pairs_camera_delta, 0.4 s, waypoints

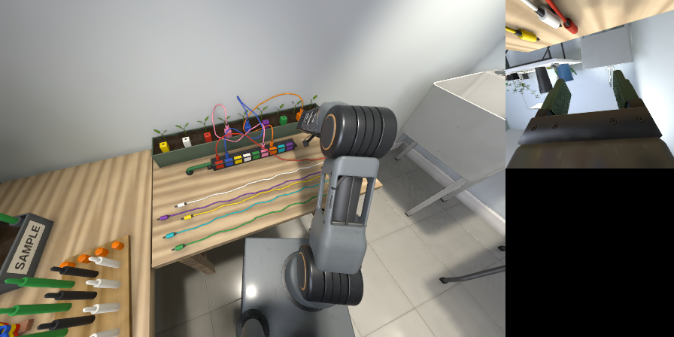R 368 -134 720, 86 20 48, -15 -79 59, 70. Base. Head 1 53. Camera 603, 0 -60 -80

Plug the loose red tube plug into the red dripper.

position x=+26 y=+22 z=+19 rotation rx=-0.1 ry=-1.9 rz=-3.1 grip=-40 | base forward=+0 left=+0 turn_left=+0.0
